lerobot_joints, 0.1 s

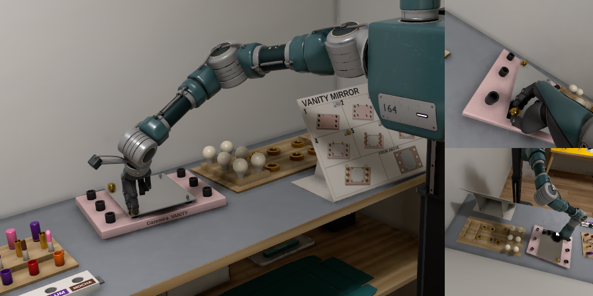R joints 66 73 -93 79 54 -82 125, 439 -575 56, 0 0 -100, -30 -95 0, 17, tips 15 30 125, 24 62 125, 6 62 126, -10 40 66, -21 39 59. Torso joints 749. Base. Camera 1014 718 677, -53 -79 -32, -82 57 -7
{"j1.pos": 66.2, "j2.pos": 72.8, "j3.pos": -93.4, "j4.pos": 79.4, "j5.pos": 54.1, "j6.pos": -82.1, "j7.pos": 125.2, "grip.pos": 18, "thumb_x.pos": 14.8, "thumb_y.pos": 29.7, "thumb_z.pos": 124.6, "index_x.pos": 23.6, "index_y.pos": 61.6, "index_z.pos": 125.4, "middle_x.pos": 6.5, "middle_y.pos": 62.0, "middle_z.pos": 125.7, "ring_x.pos": -9.5, "ring_y.pos": 39.8, "ring_z.pos": 65.5, "little_x.pos": -21.3, "little_y.pos": 39.5, "little_z.pos": 59.5, "t1.pos": 748.5, "forward.pos": 0.0, "left.pos": 0.0, "turn_left.pos": 0.0}

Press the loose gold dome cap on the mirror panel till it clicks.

{"j1.pos": 66.2, "j2.pos": 72.8, "j3.pos": -93.5, "j4.pos": 79.3, "j5.pos": 54.1, "j6.pos": -82.0, "j7.pos": 125.2, "grip.pos": 16, "thumb_x.pos": 14.8, "thumb_y.pos": 28.0, "thumb_z.pos": 124.4, "index_x.pos": 23.6, "index_y.pos": 56.0, "index_z.pos": 125.5, "middle_x.pos": 6.5, "middle_y.pos": 61.3, "middle_z.pos": 125.5, "ring_x.pos": -9.5, "ring_y.pos": 39.9, "ring_z.pos": 65.1, "little_x.pos": -21.0, "little_y.pos": 39.5, "little_z.pos": 58.9, "t1.pos": 748.5, "forward.pos": 0.0, "left.pos": -0.1, "turn_left.pos": 0.0}
